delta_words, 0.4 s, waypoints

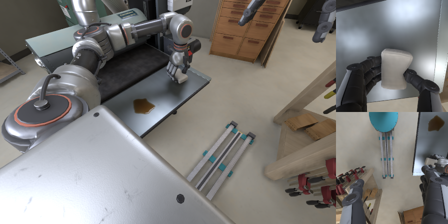R 249 120 336, 0 100 0, -75 0 66, 126, tips 0 -75 145, 23 74 147, 0 74 147, -23 74 147. L 55 460 592, 0 100 0, 86 0 50, 35, tips 0 28 143, 23 -24 145, 0 -24 145, -23 -24 145. Base. Camera 460, 0 80 61, 100 0 0

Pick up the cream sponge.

R right 0 L up 3 close 17t500498500i500506500m500506500r500506499
